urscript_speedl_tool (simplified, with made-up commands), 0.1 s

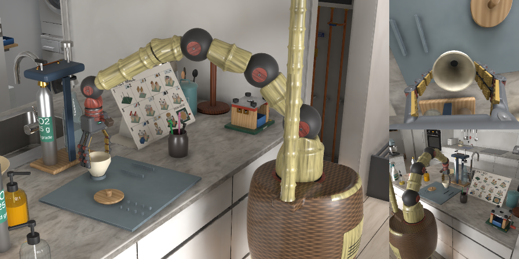R -361 908 2021, 0 100 0, -60 0 -80, 100. Base. Camera 990, 0 36 93, 100 0 0

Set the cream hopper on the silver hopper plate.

speedl(in_tool([-0.005, 0.004, -0.063, 0.00, 0.00, 0.00]), a=5)
rq_move(71)
set_base([0.000, 0.000, 0.00])
